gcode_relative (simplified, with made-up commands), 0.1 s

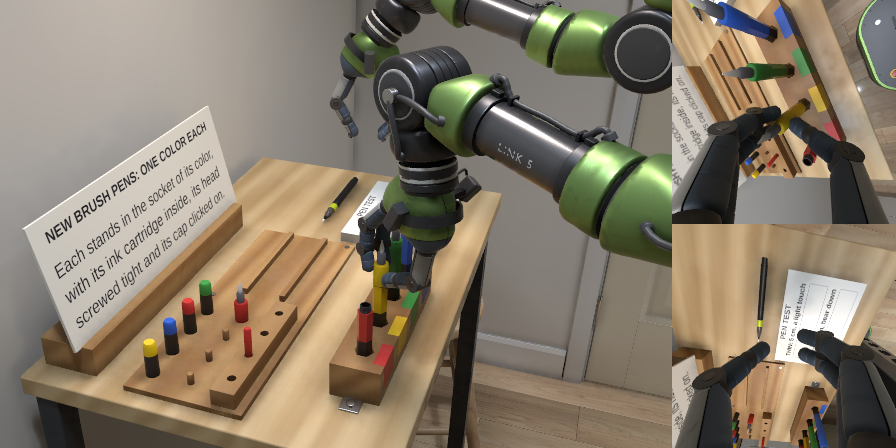R 525 -332 139, 0 1 -100, -97 -25 0, 30, tips 0 -24 145, 12 23 147, -12 23 146. L 391 33 116, 39 -29 -87, -71 51 -49, 9, tips 0 14 145, 12 -12 147, -12 -13 146. Base. Camera 194 777 585, 29 -83 -47, -94 -33 1

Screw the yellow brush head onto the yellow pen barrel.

T1 G91 G1 X0.0 Y0.0 Z0.0 A0.0 B0.0 C0.0 S30.3
T2 G91 G1 X0.9 Y0.6 Z0.3 A-0.1 B0.1 C-12.8 S0.0
T2 M100 (thumb) 0.0 2.0 1.1
T2 M100 (index) 0.0 -2.2 0.8
T2 M100 (middle) 0.0 -1.9 0.6
